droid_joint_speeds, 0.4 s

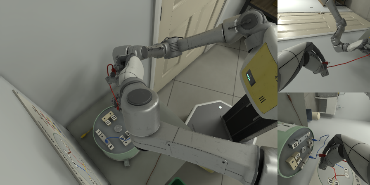R joints 46 25 -13 100 82 -76 -98, 723 -48 1013, 69 51 -52, -59 81 0, 3, tips 17 36 122, 19 64 124, 7 47 80, -11 43 71. L joints 128 48 -125 78 26 49 25, 700 -44 1312, 61 -56 -55, 68 74 0, 0, tips 18 -38 122, 20 -61 124, 7 -48 72, -11 -45 64. Torso joints 680. Base. Camera 682 291 1820, -7 -44 -90, -98 21 -2

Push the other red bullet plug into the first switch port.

[0.00, 0.00, 0.00, 0.00, 0.00, 0.00, 0.00, 1.00, 0.004, 0.047, -0.021, 0.010, -0.046, -0.030, 0.000, 0.000, -0.008, -0.002, -0.001, -0.005, 0.00, 0.00, 0.00, 0.00, 0.00, 0.00, 0.00, 1.00, 0.000, 0.000, 0.000, 0.000, 0.000, 0.000, 0.000, 0.000, 0.000, 0.000, 0.000, 0.000, 0.000, 0.000, 0.000, 0.000]
